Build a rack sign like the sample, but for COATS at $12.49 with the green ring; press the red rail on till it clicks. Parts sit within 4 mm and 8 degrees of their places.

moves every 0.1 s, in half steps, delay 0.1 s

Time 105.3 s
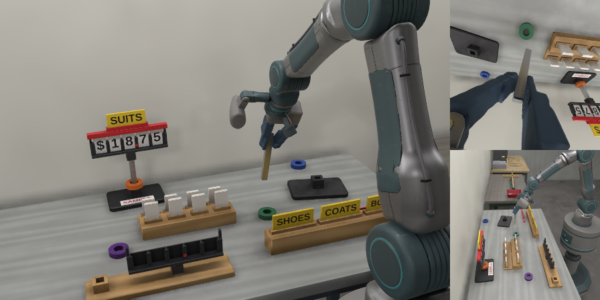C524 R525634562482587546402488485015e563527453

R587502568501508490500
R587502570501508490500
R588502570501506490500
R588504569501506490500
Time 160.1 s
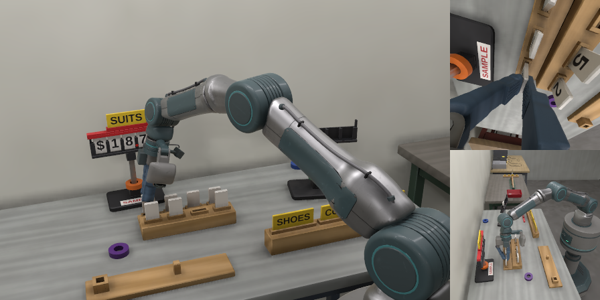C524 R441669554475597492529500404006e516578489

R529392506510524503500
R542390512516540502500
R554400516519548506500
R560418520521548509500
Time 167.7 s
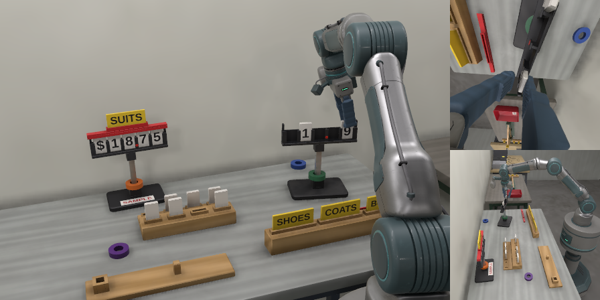C524 R586633593525597505493497600020e573554495

R471440488506498504500
R443446477514496509500
R418470469523494515500
R402498466529492520500
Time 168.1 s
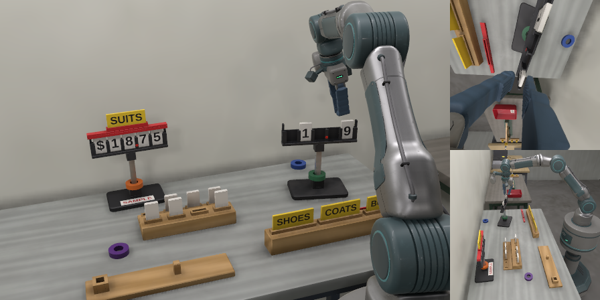C524 R578623591521597512491489599020e571549490

R402510466531492522500
R406512468531492524504
R408512470530490526500
R402512467528490526500
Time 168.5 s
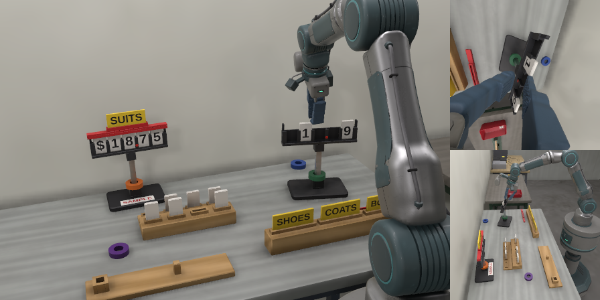C524 R558625585505594534489466594020e568537473

R397514463526490524500
R391516461520490522500
R390516459508490515500
R391518459501492510500
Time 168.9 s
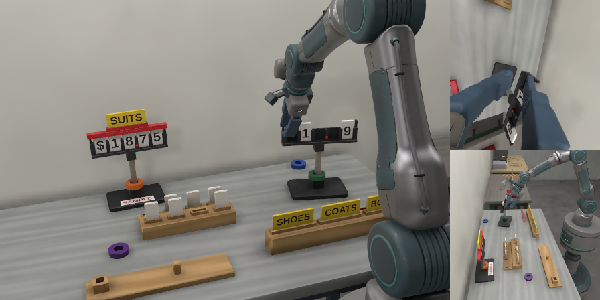C524 R536629577488586549490450586024e566531462

R389518457498492510500
R392518454496492510500
R392516454497492508500
R392516457497492507500
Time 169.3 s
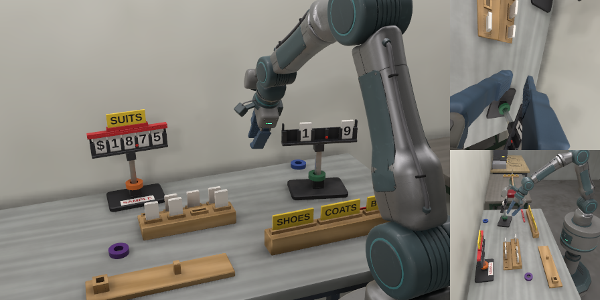C524 R513633569480586547488450586024e559531460

R392516457496490507500
R393516458494490507500
R393518456493492504500
R394518454488492499500
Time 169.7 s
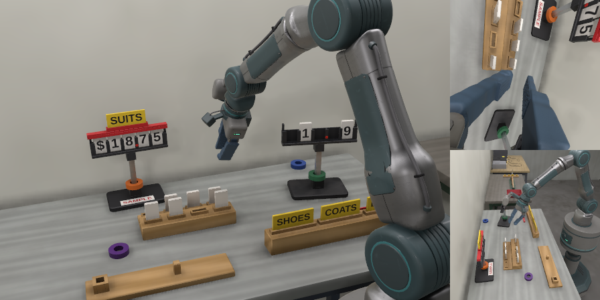C524 R490637560474586543485452587024e552533460

R397518452479494492500
R401518454471494486500
R406520456468494481500
R410524457468496479500
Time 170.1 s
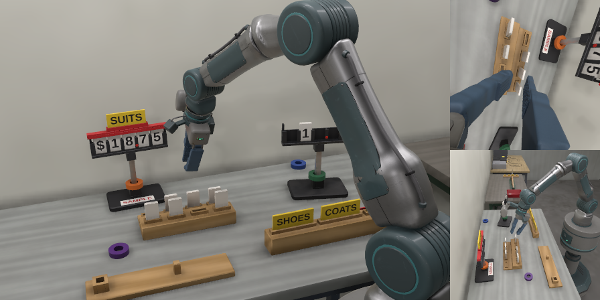C524 R469641550480594527478468592024e540539464

R411530454469496477500
R419540457472496480500
R432552462476496483500
R454554472483498487500
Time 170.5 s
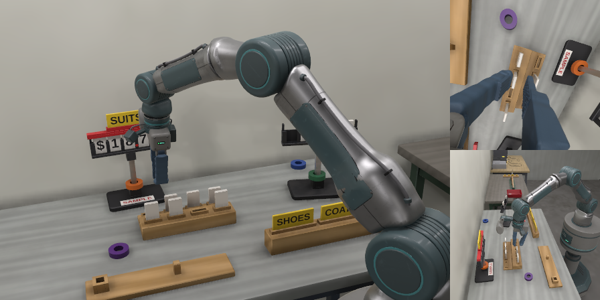C524 R450649542495600506472493596024e522554472

R476548483491498493500
R492534491496500499500
R501520496
R502510501
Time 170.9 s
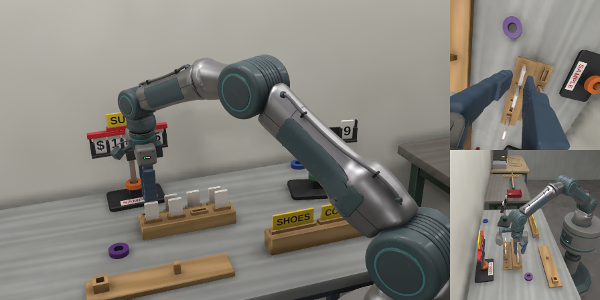C524 R445659538500600500472501596024e513566476

hold
hold
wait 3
R506496500
R508496502
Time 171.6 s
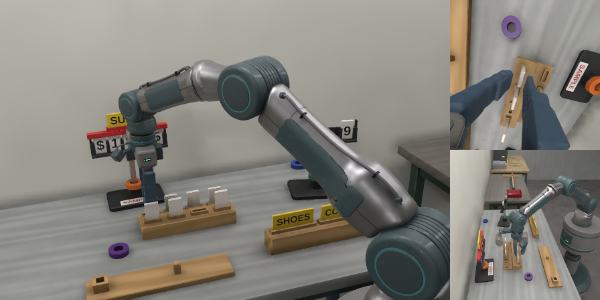C524 R445660538500600500472500596024e513566477

hold
R502498499
hold
hold
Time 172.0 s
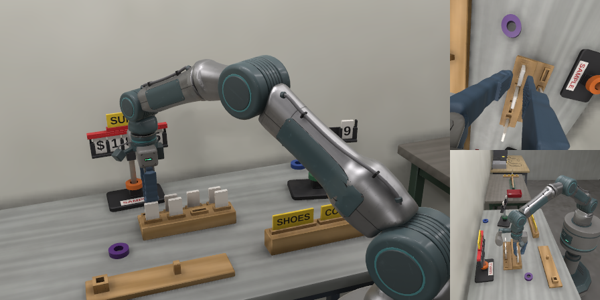C524 R446660539500600500472500596024e513566477

R502506499
R502520499
R503526497
R503524497500498500500
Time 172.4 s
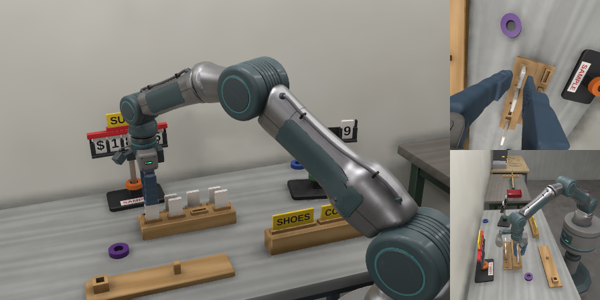C524 R445663539500600500472500596024e513567477

R503518497
R503514497
R504508495
R503504497
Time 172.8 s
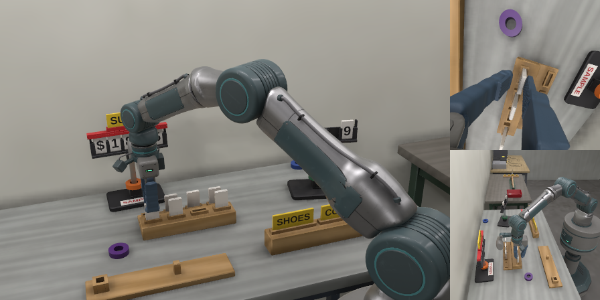C524 R446667538500600500471500596024e512568477

R502500499
hold
R504498499500500500476
hold
hold
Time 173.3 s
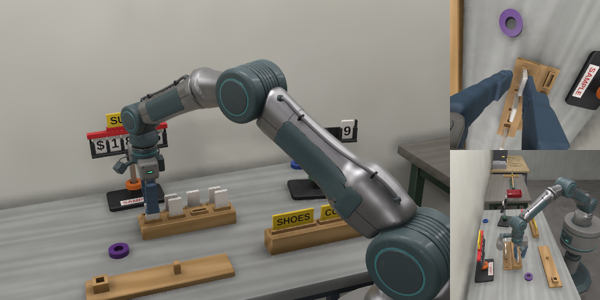C524 R446668538500600500471500596024e512568477

hold
hold
hold
hold
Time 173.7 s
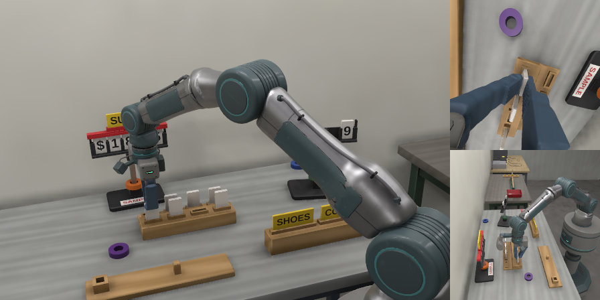C524 R446668538500600500471500596006e512568477

hold
R502478499
R504456499
R510428501503496503500
R519414506507488506500
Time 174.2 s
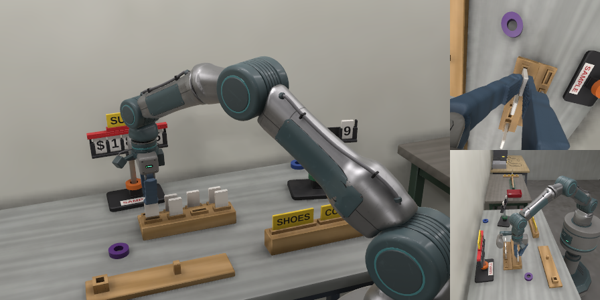C524 R446662538500600500471500596006e513567477

R531408514512476510500
R540416520517468512500
R547432523522464515500
R552444525524464514500
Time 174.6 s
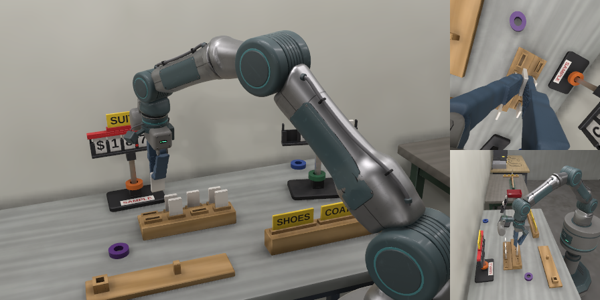C524 R452645541491599509454488588006e522554472

R554454526526464510500
R554460527529464507500
R555466527529464505500
R557470526530464502500
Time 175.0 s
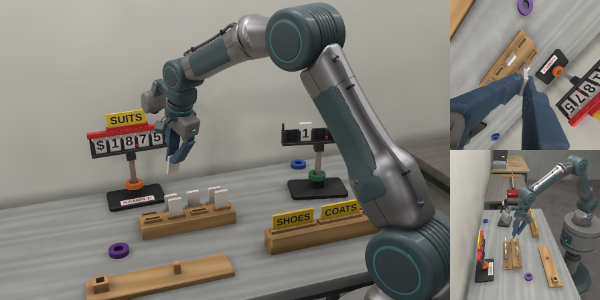C524 R463636547479595524434468568006e535541465

R558474527530464499500
R558476527530464495500
R558478526528464491500
R558480526525464488500
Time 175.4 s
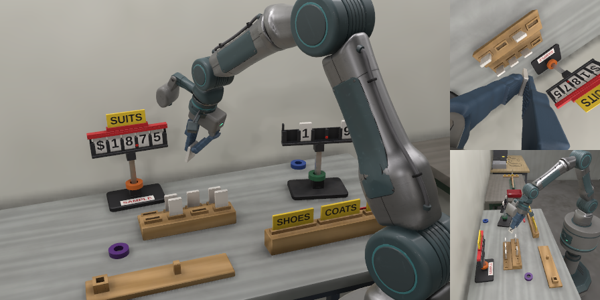C524 R475631553472588538419457540006e545534459

R559482526522464483500
R560484526518464478500
R559482523516464476500
R560482523515464474500
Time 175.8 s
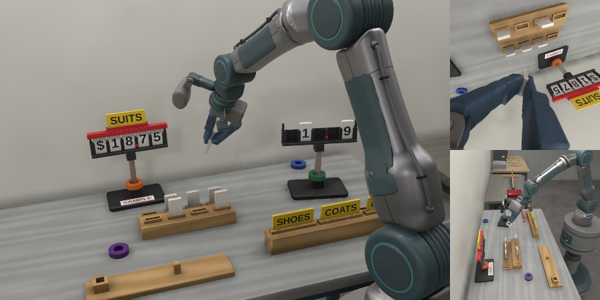C524 R487628559472586543407465510006e551531457

R559482523515464474500
R558484524514464474500
R559484525513464475500
R559482522513464474500
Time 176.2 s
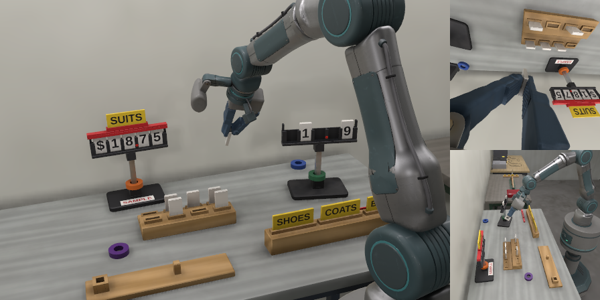C524 R499625564476586545403483481006e555530457

R557482524514464474500
R558484524513464472500
R559484524512464472500
R560482523510462474500
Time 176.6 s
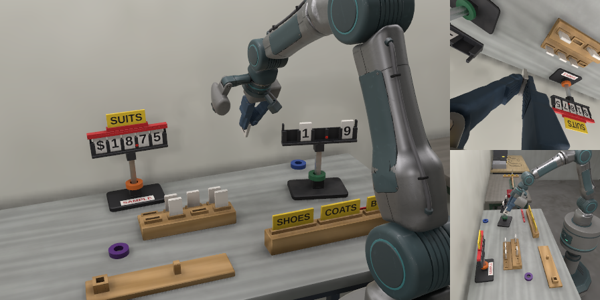C524 R511622570480586547411503455006e559530457

R560482521509462473500
R561482522506464472500
R560484523498464472500
R559484521492464471500
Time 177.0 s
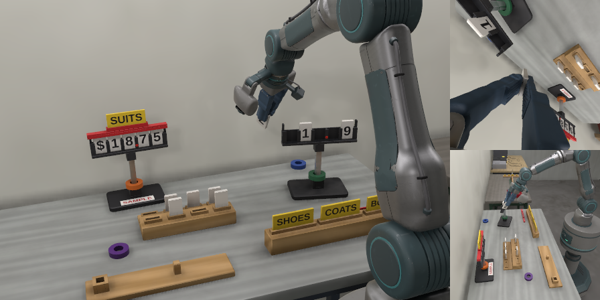C524 R524618575484587546429522434006e562529458

R559486519487466472500
R560484520486466473500
R561484520483464475500
R561484518479464477500
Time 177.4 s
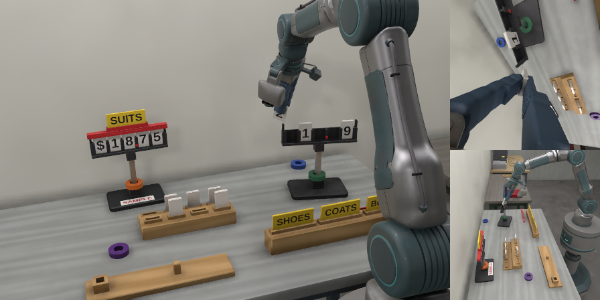C524 R536616580490593534453526415006e564532465

R563484519476466480500
R564482519477466483500
R567484522475464487500
R571486523475464487500
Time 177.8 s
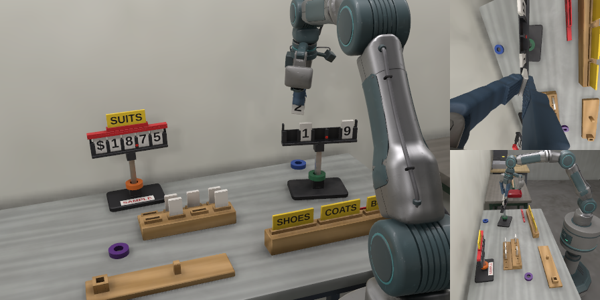C524 R550613584496599516480515403006e566540477

R571498523474466492500
R564512520479472494500
R542528512486480497500
R518534504494490498500
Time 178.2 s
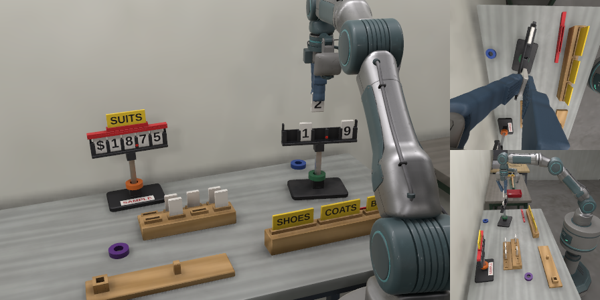C524 R564614589500600499504499400006e570553493

R502528498
R500514496500500500500
R500504498
R500500498
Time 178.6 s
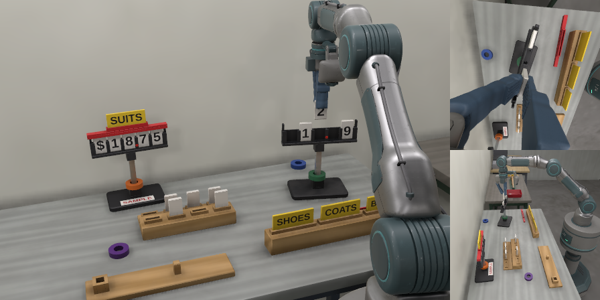C524 R565619590500600497506497400006e571556496

hold
hold
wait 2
R498498496
R496498494
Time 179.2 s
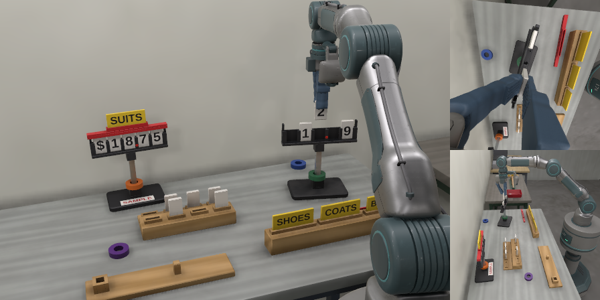C524 R565619590500600496506496400006e571556496

hold
R496496496
hold
hold
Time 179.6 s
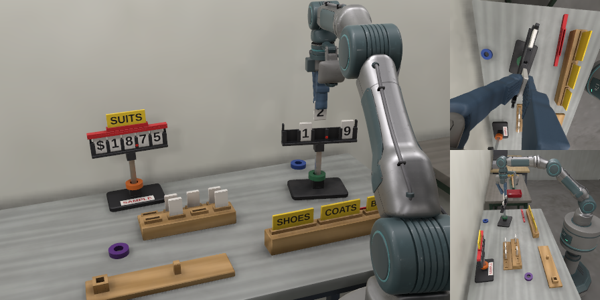C524 R565620590500600497506497400006e571556496

R500508496
R500520498500498502500
R500528498
R500526498500500500500
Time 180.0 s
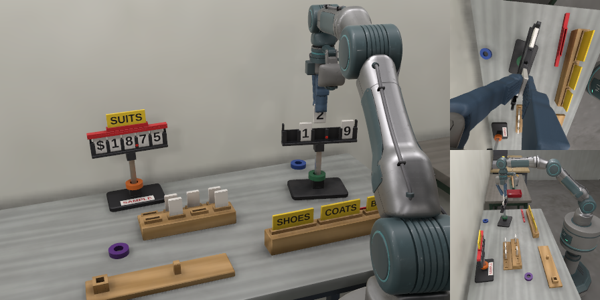C524 R565623590499600496507496400006e571556496

R500520496
R500516496
R500520498
R500528498
